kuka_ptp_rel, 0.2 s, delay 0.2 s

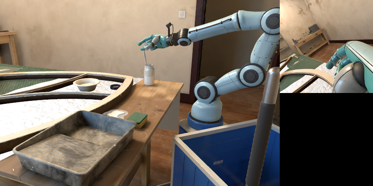R joints -33 -60 38 131 -48 -7 114, 556 275 1046, 23 88 -42, 97 -18 15, 45, tips 17 13 144, 18 99 146, 8 52 88, -12 48 78, -25 47 71. Camera -740 768 1251, 88 -33 -34, -35 -94 0

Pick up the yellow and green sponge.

PTP_REL {A1 -11.37, A2 -1.74, A3 3.95, A4 -3.43, A5 -6.01, A6 10.12, A7 2.92}
GRIP(68.6)
SET_thumb({thumb_x 0.3, thumb_y -6.0, thumb_z -0.5})
SET_index({index_x -0.1, index_y 8.5, index_z 0.2})
